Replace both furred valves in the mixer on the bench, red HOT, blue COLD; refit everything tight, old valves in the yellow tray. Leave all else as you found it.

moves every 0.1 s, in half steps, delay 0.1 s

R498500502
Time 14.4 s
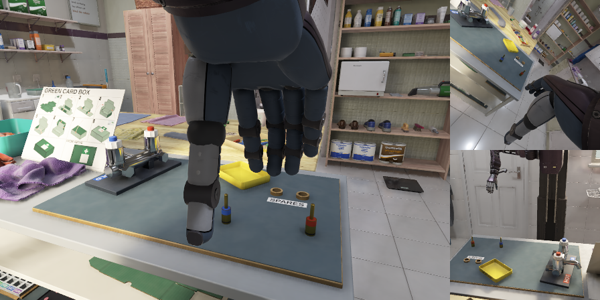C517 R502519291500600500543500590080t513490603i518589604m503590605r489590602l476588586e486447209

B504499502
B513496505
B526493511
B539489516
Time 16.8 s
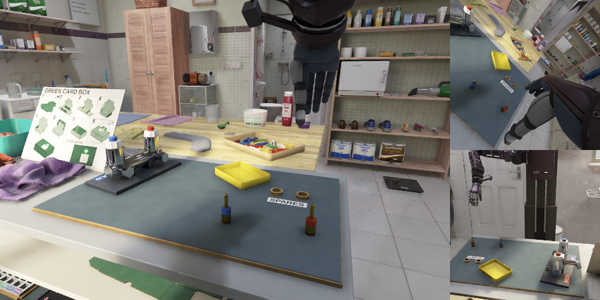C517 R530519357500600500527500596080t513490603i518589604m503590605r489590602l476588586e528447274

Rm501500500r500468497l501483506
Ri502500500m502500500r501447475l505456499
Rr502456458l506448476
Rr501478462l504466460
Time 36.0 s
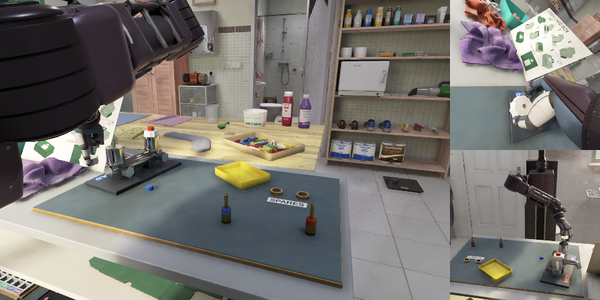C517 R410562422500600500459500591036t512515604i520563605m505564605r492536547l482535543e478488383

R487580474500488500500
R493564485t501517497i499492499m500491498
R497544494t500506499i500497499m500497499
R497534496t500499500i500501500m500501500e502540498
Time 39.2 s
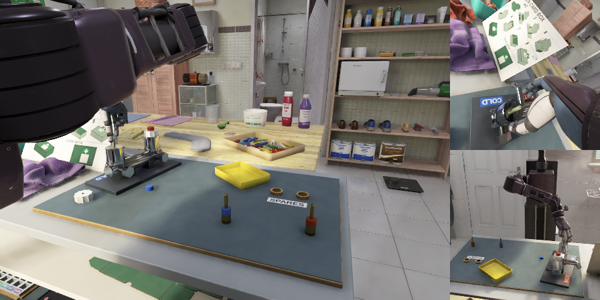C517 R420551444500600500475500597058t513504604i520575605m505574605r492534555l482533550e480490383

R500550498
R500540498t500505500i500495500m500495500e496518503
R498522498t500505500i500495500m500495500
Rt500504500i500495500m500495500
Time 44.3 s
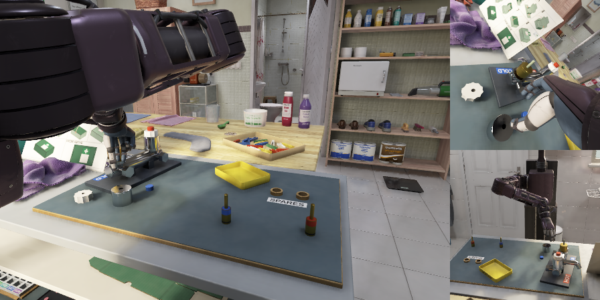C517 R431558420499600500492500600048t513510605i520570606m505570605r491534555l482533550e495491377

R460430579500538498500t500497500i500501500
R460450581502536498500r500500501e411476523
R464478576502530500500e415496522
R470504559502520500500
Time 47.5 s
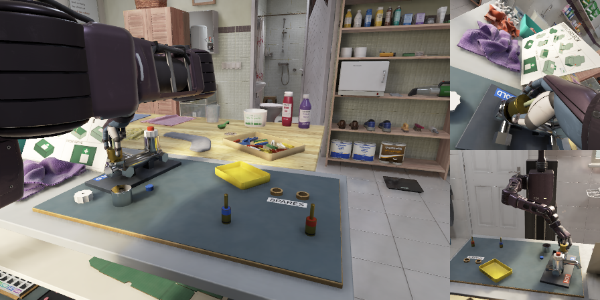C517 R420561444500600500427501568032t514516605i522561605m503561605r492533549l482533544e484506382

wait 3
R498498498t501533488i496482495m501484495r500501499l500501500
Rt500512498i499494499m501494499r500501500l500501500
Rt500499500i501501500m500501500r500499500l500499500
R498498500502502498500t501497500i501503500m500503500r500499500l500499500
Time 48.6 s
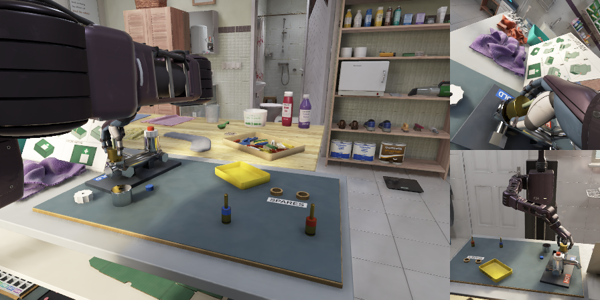C517 R419561445500600500423500564049t514508605i522569606m503569606r492534548l482534544e483508383

R489496508t500488498i498510498
R494496503500506500500t500501500l500500503
Rt500505502m501501500
R500500498r500500501l500500501
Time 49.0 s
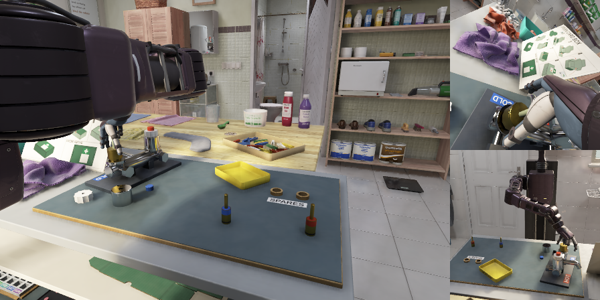C517 R417560447500600500430500572080t513487602i520589604m504589606r492534554l482533549e480505384

hold
R494500503
R486500513
R486500521
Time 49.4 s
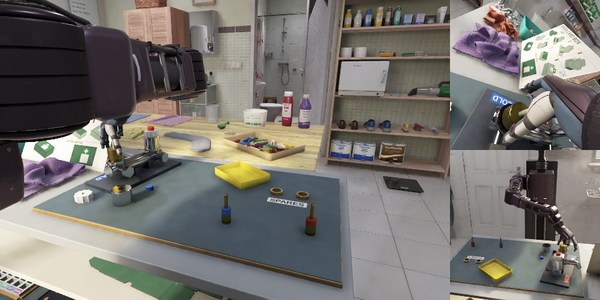C517 R417560448500600500430500572080t513489603i520589604m505590606r492534555l482533550e479506384

R495500527
R500498533t499505502
R495498538t497508503
R482500534t498511504
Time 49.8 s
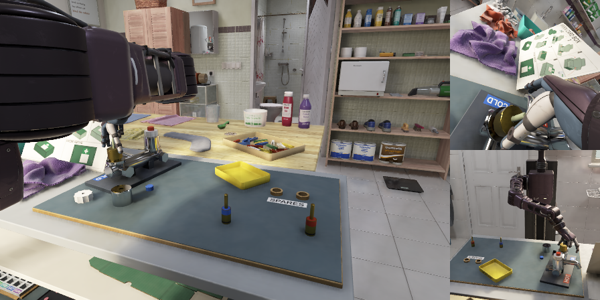C517 R417560453500600500430500572080t513482600i520589604m505590606r492534555l482533550e473508385

R468500524t500512504
R459500510t503512504
R457498496t506511504
R460500481t509507503
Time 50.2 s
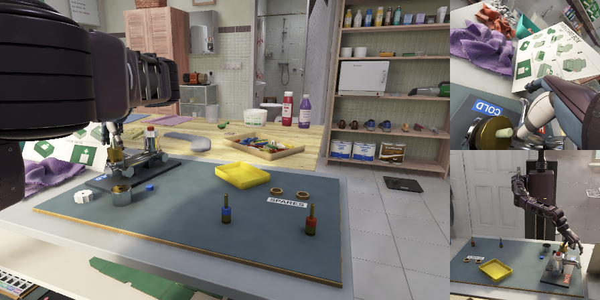C517 R412560457500600500430500571080t504491602i520589604m505590606r492534555l482533550e465509386

R467500468t514505503
R480502459t517499502e530502496
R498502460t516493499e542504494
R514500467t509490498e545514491
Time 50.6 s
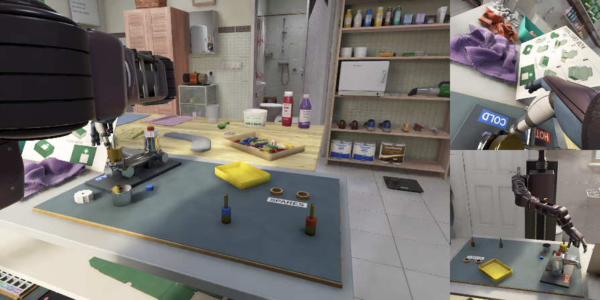C517 R407560453500600500430500571075t512502606i520589604m505590606r492534555l482533550e466508386

R526498477t503490497
R532498488t499491497
R535500500t495493498
R533500514t493493498
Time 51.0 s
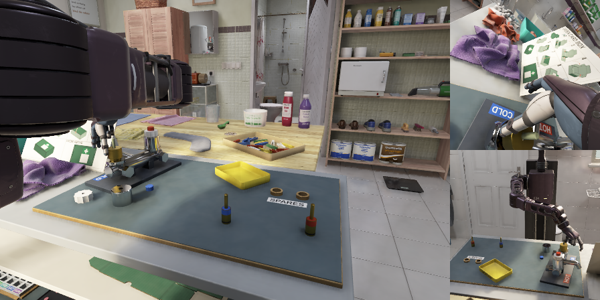C517 R411560448500600500430500572080t524492604i520589604m505590606r492534555l482533550e476510384

R530500527t491495499
R517498535
R499498539t487505502
R482500536t489509503
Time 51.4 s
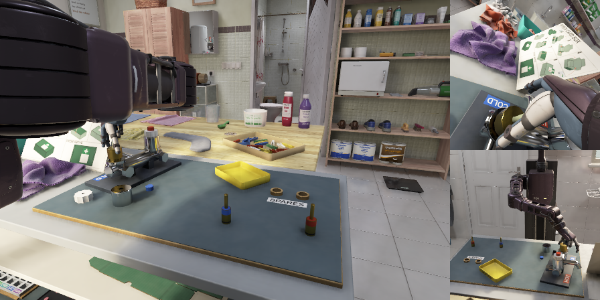C517 R417560451500600500431500572080t520480599i520589604m505590606r492534555l482533550e475511384

R468500526t492512504
R459500512t497512504
R457500496t502512504
R462500481t505509504
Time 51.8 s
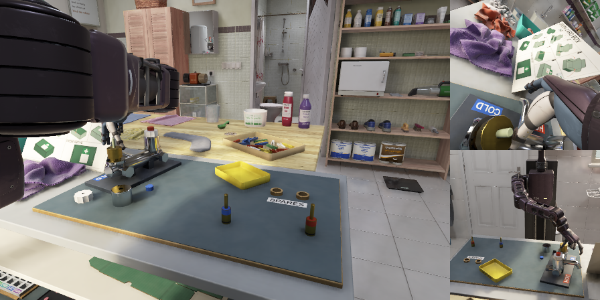C517 R412560457500600499430500572080t503488601i520589604m505590606r492534555l482533550e465511386

R468500469t511507504
R478502461t516503504
R492504459t521497502
R511504461500502500500t520489500
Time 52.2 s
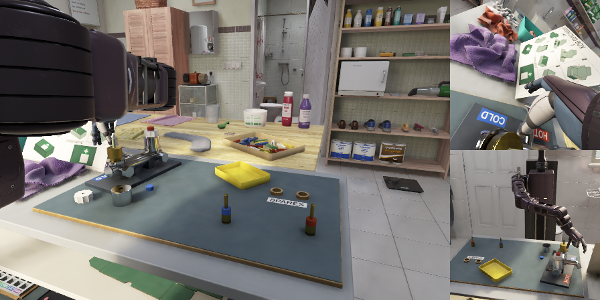C517 R407560452500600500430500571072t504504605i520589604m505590606r492534555l482533550e468511386

R527502472t513485497
R536500487t506484496e541492492
R537498501t500488497
R533498514t497490497
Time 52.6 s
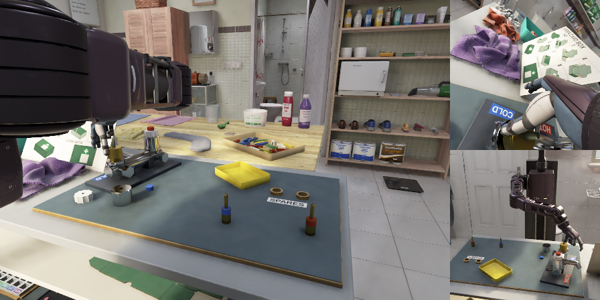C517 R411560448500600500430500572080t523493604i520589604m505590606r492534555l482533550e474510385

R527498525t494494498
R515500534
R499500539t491503502
R482500536t490508504
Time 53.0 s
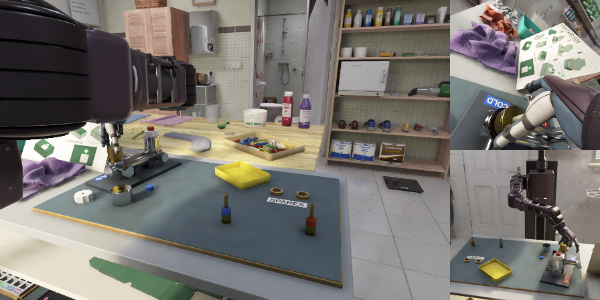C517 R416560451500600500431500572080t524479598i520589604m505590606r492534555l482533550e475511385

R468500526t490513506
R458500512t493516506
R455500496t499516506
R458500482t505514505
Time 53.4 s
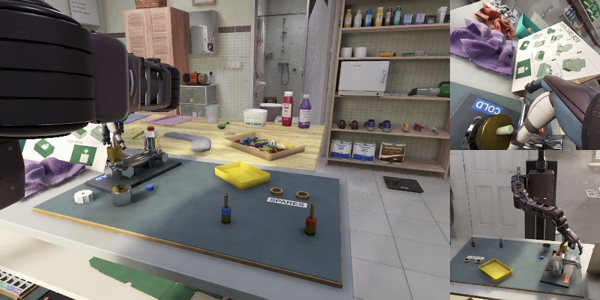C517 R414560457500600500430501572080t505483600i520589604m505590606r492534555l482533550e466511386

R466500470t511510505
R478502461t516507505
R492502457t521499503
R511504461t520491500
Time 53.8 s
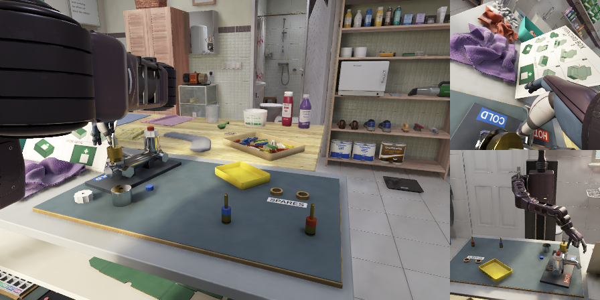C517 R408560453501600500430500571073t501504605i520589604m505590606r492534555l482533550e466511386

R527502472t513486497e546494493
R539500482t505486497e546490493
R549498489t499488497
R545500491t496490497
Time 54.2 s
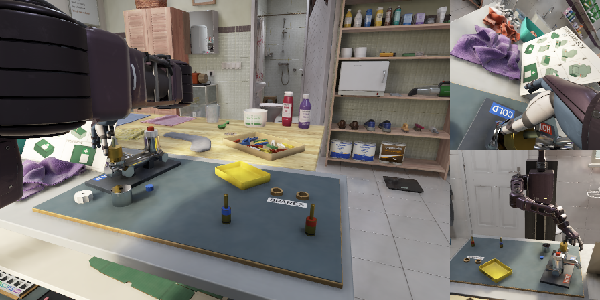C517 R411560448500600500430500572080t523495605i520589604m505590606r492534555l482533550e475510385

Rt492494498
R507500497t492499499
Rt494502501
Rt496504501
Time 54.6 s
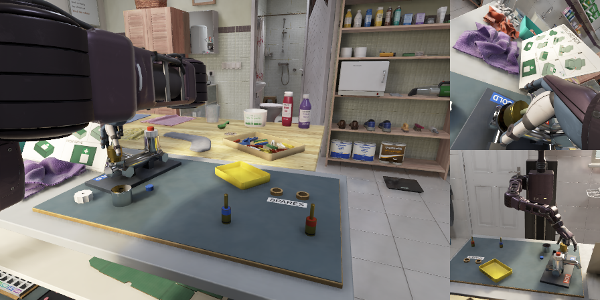C517 R418560447500600500430500572080t515486602i520589604m505590606r492534555l482533550e481509383

R496498501
R489498508
R483498517
R489500527
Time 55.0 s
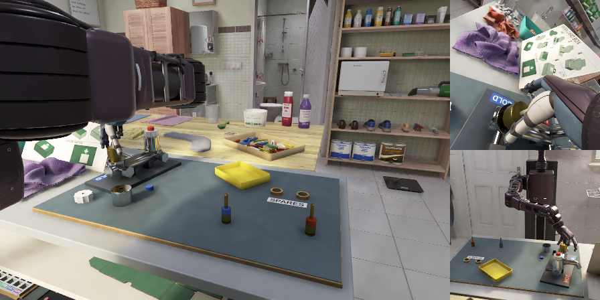C517 R417560447500600500430500572080t513488603i520589604m505590606r492534555l482533550e480509384

R498500533
R499500537t498510504
R487500537t499513505
R473500530t501514505
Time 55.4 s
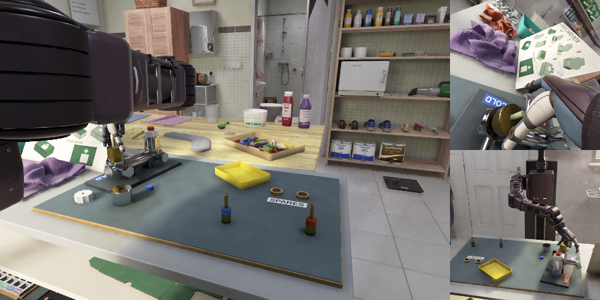C517 R417560453500600500430500572080t512481599i520589604m505590606r492534555l482533550e474511385

R463500517t504514505
R458500502t506511504
R457500490t509507502
R465500474t511501501
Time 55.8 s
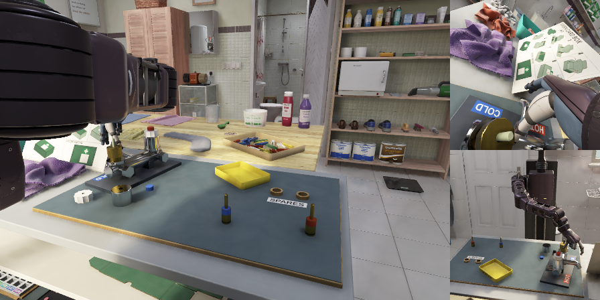C517 R411560457500600500430501571080t504496603i520589604m505590606r492534555l482533550e464511386

R473502464t513495499
R490502459t513488497
R507500462t509484495
R523498469e548488493
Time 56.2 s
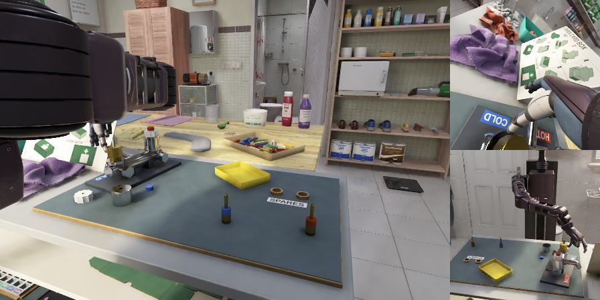C517 R407560452500600500430500571077t516500605i520589604m505590606r492534555l482533550e467511386

R531498480t500492497
R536498495t498496499
R536502507t495497499
R533500522t494498500
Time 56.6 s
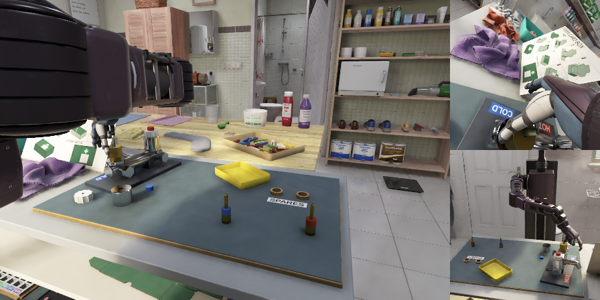C517 R412560448500600500430500572080t524486601i520589604m505590606r492534555l482533550e476509385

R524502532t490500500
R509502539t488504502
R493502540t487508504
R476502535t487510505
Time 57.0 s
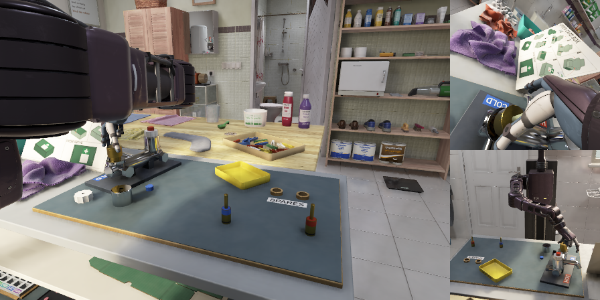C517 R417560452500600500431500572080t523475595i520589604m505590606r492534555l482533550e474510385

R462504524t489511505
R456504504
R457502490t500508504
R465502476t506506504
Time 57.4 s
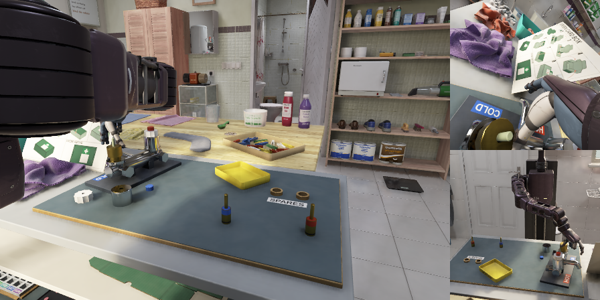C517 R412560457501600499430501572080t501481596i520589604m505590606r492534555l482533550e465511386

R473500462t512503504
R483500442t518500504e548486497
R497500429t524497504
R528502444t537491504
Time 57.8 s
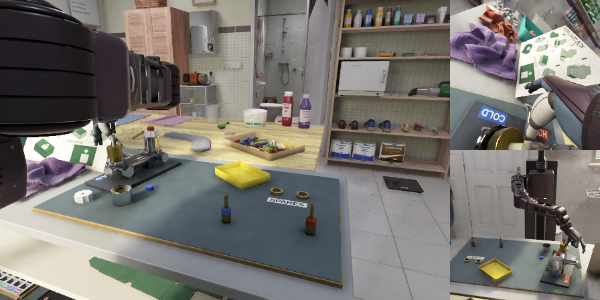C517 R409560452501600501429500570080t484497597i520589604m505590606r492534555l482533550e472508386

R556504471t540487503
R551506492t538486500
R524506497t531490497
hold
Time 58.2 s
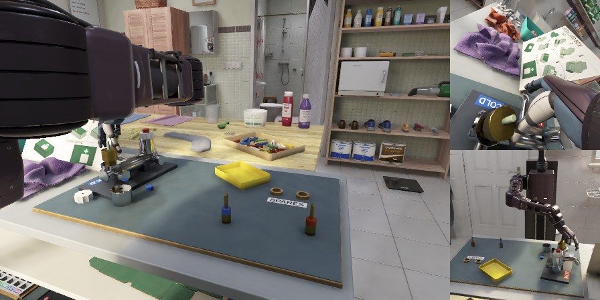C517 R417559447501600500429500571080t511488602i520589604m505590606r492534555l482533550e480508384

hold
Rt510502500
Rt507504501
Rt504505501
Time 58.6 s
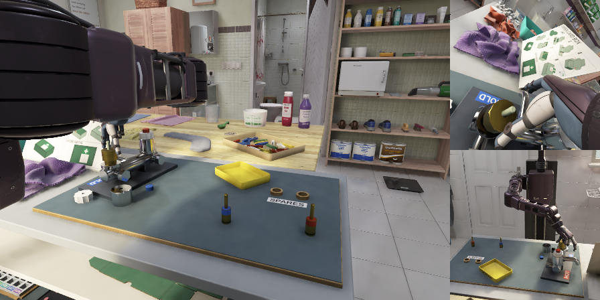C517 R418560447500600500430500571080t524480598i520589604m505590606r492534555l482533550e481509383

Rt502505501
R493500495t501505502
R495500485t501505502
R495500472t501505502
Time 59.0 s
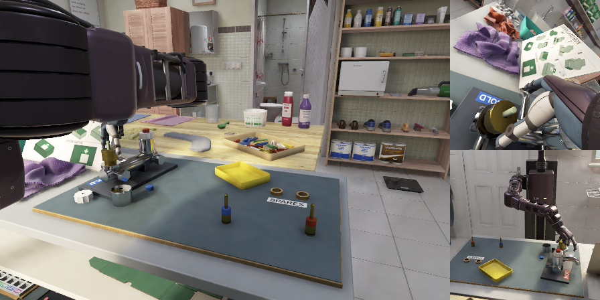C517 R418560447500600500430500571080t522481598i520589604m505590606r492534555l482533550e481509383

R497500464t501504501
R499500462t499503501
R500498465t496502501
R500498469t496502501
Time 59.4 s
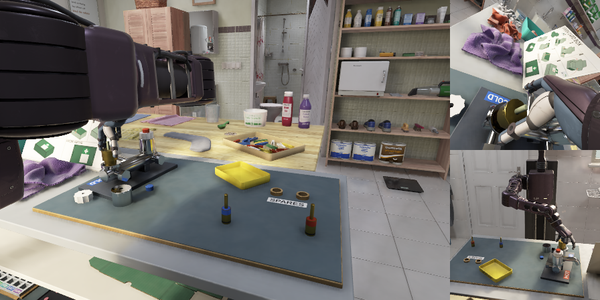C517 R418560440500600500430500572080t521486601i520589604m505590606r492534555l482533550e486508382

Rt495502502
Rt496502502
R498500498
hold
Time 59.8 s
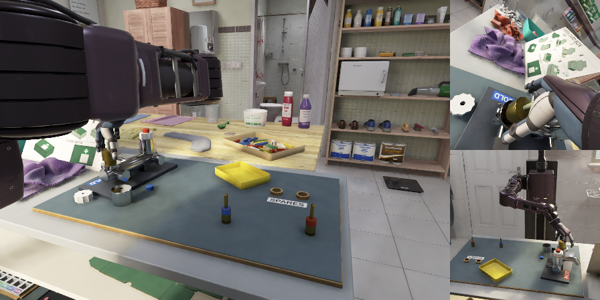C517 R418560437500600500430500572080t515489603i520589604m505590606r492534555l482533550e488508381

Rt498503501i500499501m500499500
R501498496500510500500t498513501i500488501m500488499e504488499
R504498491500524500500i500487501
R506496491500536500500t500513500i500488500m500489500
R504496491500542500500t500502500i500499500m500498500
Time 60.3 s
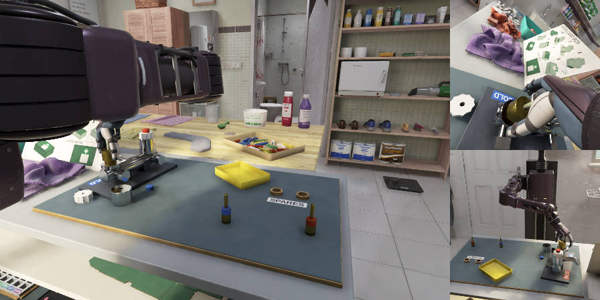C517 R419560437500600500437500578064t512501604i520577605m505579605r492534555l482533550e489506381

R501496494500560500500t500508500i500496500m500494500
R499498496500586500500t500504500i500496500
R496498499500606500500m500495500e439488522
R496500499500614500500t500505500i500498500m500497500
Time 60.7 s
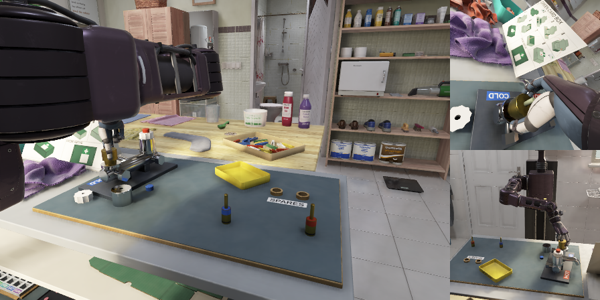C517 R420559436500600499469501595053t513507604i520573605m505573605r492534555l482533550e486506382

R496498499502590498500t501514499i500494500m500494499r499500498l500501498
R498498498502550498500t500499500i500499500m500499500r500500501l500500501
Rr500500501l500500501
R502500500500502500500t500497501i500499500m500500501
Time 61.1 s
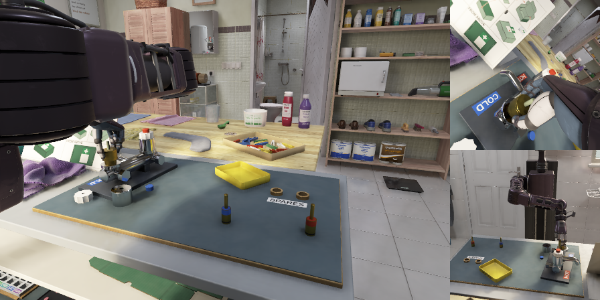C517 R419559436500600500527500596043t513513604i520569605m505569605r492534555l482533550e475505385

R500500498t500504500i500495500m500495500
Rt500505500
Rt500504500i500495500m500495500
Rt500504500i500495500m500495500
